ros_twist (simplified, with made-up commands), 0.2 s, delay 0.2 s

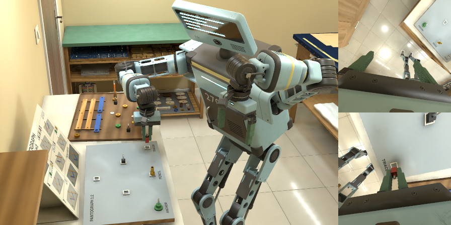R 412 -132 78, 1 -1 -100, 88 -47 1, 15. L 452 418 389, 0 0 -100, 0 -100 0, 110. Base. Camera 1302 1205 1067, -53 -70 -47, -80 60 1

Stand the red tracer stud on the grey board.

right_twist: {linear: {x: -0.002, y: 0.005, z: -0.040}, angular: {x: -0.36, y: -0.09, z: 0.00}}
right_gripper: {position: 0.008}
left_twist: {linear: {x: 0.000, y: 0.000, z: 0.000}, angular: {x: 0.00, y: 0.00, z: 0.00}}
left_gripper: {position: 0.110}
cmd_vel: {linear: {x: 0.000, y: 0.000}, angular: {z: 0.00}}
